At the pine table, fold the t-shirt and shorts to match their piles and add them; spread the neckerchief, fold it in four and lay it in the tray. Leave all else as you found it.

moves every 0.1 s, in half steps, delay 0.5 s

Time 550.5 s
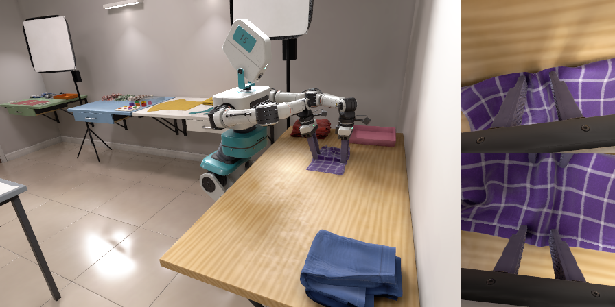C522 R595643574525596486451500413038e530571527 L622644559500600500451500413038e605583632

L500508500500500500509
hold
hold
hold
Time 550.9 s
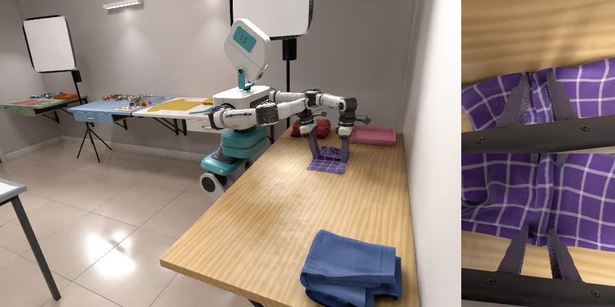C522 R595643574525596486451500413029e530571527 L622644559500600500451500413022e605583631

R500508500500498500503
R500508500500498500496 L500506500500502500494
hold
hold
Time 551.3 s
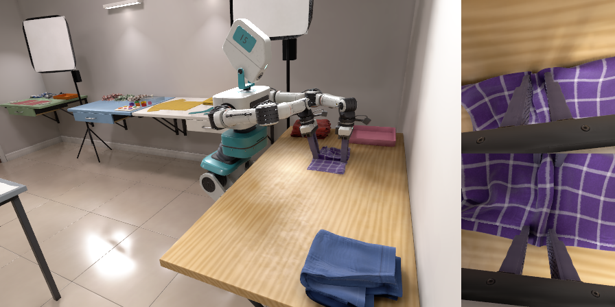C522 R595643574524596487451500413029e530571527 L622644559500600500451500413023e605583632

L500508500
R500506500
hold
R500508500500500500494 L500506500500500500494
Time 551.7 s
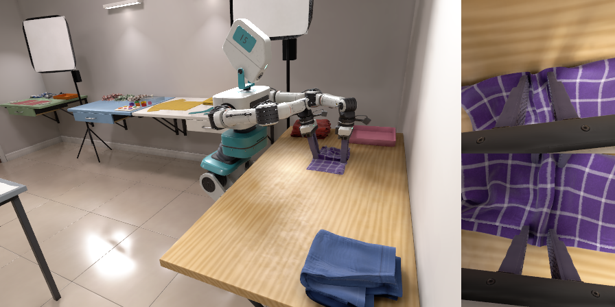C522 R595643574524596487451500413032e530571527 L622644559500600500451500413031e605583632

hold
R500508500500500500494 L502508500500500502494
hold
R500508500502500500497 L500508500502500500497
